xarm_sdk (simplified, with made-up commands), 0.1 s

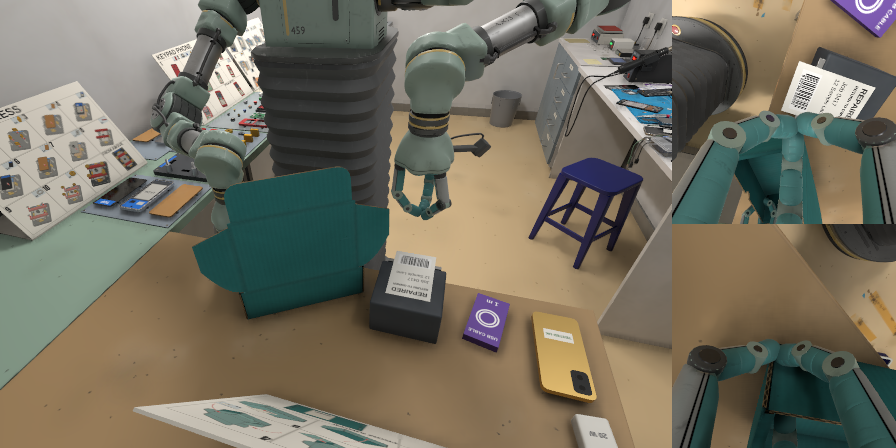R 491 -56 28, 3 0 -100, -28 96 -1, 2, tips 0 -12 144, 1 -1 142, -11 8 144. L 440 298 177, 0 0 -100, 67 74 0, 8, tips 0 19 142, 5 7 140, -6 5 140. Base. Camera 984 330 555, -75 -26 -61, -29 95 -4
right.set_servo_cartesian([491.3, -56.5, 28.3, -179.4, 1.9, -163.6])
right.set_gripper_position(12)
right.move_thumb(0.0, -11.9, 143.6)
right.move_index(1.5, -0.8, 142.5)
right.move_middle(-11.0, 7.6, 144.0)
left.set_servo_cartesian([439.8, 298.5, 176.9, 180.0, 0.0, 138.0])
left.set_gripper_position(48)
left.move_thumb(0.0, 19.3, 142.0)
left.move_index(4.6, 6.9, 140.2)
left.move_middle(-6.5, 5.2, 140.2)
base.move(0.0, 0.0, 0.0)

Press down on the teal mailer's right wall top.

right.set_servo_cartesian([491.4, -56.7, 27.3, -179.4, 1.8, -163.6])
right.set_gripper_position(0)
right.move_thumb(0.0, -4.9, 139.8)
right.move_index(-8.9, -4.8, 135.6)
right.move_middle(0.3, -0.2, 137.0)
left.set_servo_cartesian([440.0, 298.6, 176.8, 180.0, 0.0, 138.0])
left.set_gripper_position(76)
left.move_thumb(0.0, 27.3, 144.8)
left.move_index(6.1, 1.2, 143.8)
left.move_middle(-8.0, -0.5, 143.8)
